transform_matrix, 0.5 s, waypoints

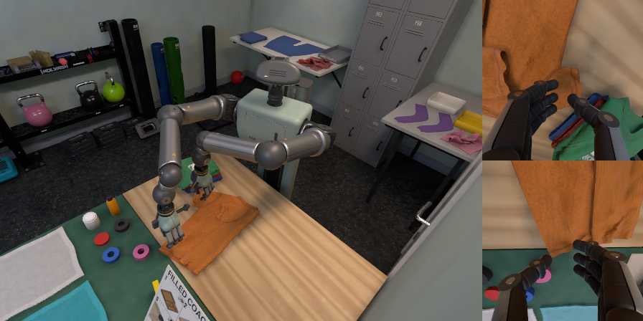R 671 -117 884, 11 1 -99, 21 98 3, 34, tips 0 -26 145, 23 25 147, 0 25 146, -23 25 147. L 412 -160 875, -2 -9 -100, 17 -98 9, 14, tips 0 17 145, 23 -16 147, 0 -15 147, -23 -15 147. Base. Camera 1054 408 1824, -65 -37 -66, -52 86 3
right matrix: -0.971 0.214 0.105 0.671 0.216 0.976 0.008 -0.117 -0.101 0.031 -0.994 0.884; gripper: 0.034; thumb: 0.000 -0.026 0.145; index: 0.023 0.025 0.147; middle: 0.000 0.025 0.146; ring: -0.023 0.025 0.147
left matrix: 0.986 0.167 -0.015 0.412 0.165 -0.982 -0.093 -0.160 -0.030 0.089 -0.996 0.875; gripper: 0.014; thumb: 0.000 0.017 0.145; index: 0.023 -0.016 0.147; middle: 0.000 -0.015 0.147; ring: -0.023 -0.015 0.147
base: 0.000 0.000 0.000

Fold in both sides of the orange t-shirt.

right matrix: -0.998 0.063 0.009 0.659 0.063 0.998 -0.004 -0.142 -0.009 -0.003 -1.000 0.848; gripper: 0.036; thumb: 0.000 -0.028 0.145; middle: 0.000 0.026 0.146; ring: -0.023 0.026 0.147
left matrix: 0.940 0.340 -0.006 0.405 0.340 -0.940 -0.013 -0.191 -0.010 0.010 -1.000 0.848; gripper: 0.035; thumb: 0.000 0.028 0.145; index: 0.023 -0.026 0.147; middle: 0.000 -0.025 0.147; ring: -0.023 -0.026 0.147
